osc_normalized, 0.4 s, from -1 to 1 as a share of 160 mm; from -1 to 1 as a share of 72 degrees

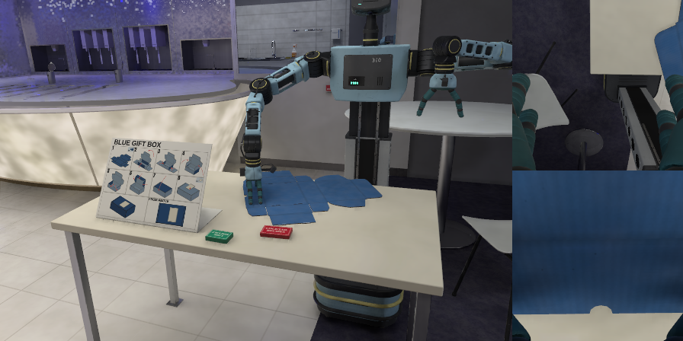R 496 -377 -5, 0 -1 -100, 91 42 0, 112, tips 18 -96 112, 19 96 111, -19 95 112, -19 -95 112. L 362 280 332, 0 0 -100, 0 -100 0, 112, tips 19 66 131, 19 -66 131, -19 -66 131, -19 66 131. Base. Camera 1901 187 612, -88 -35 -32, -35 94 -4

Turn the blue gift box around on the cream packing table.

[-0.184, 0.161, 0.001, 0.004, -0.003, -0.194, -1.00, 0.001, 0.008, 0.006, 0.000, -0.009, 0.006, 0.000, -0.010, 0.009, 0.000, 0.000, 0.000, -0.002, -0.001, 0.001, 0.000, 0.000, 0.000, -1.00, 0.000, 0.000, 0.000, 0.000, 0.000, 0.000, 0.000, 0.000, 0.000, 0.000, 0.000, 0.000, 0.000, 0.000, 0.000]
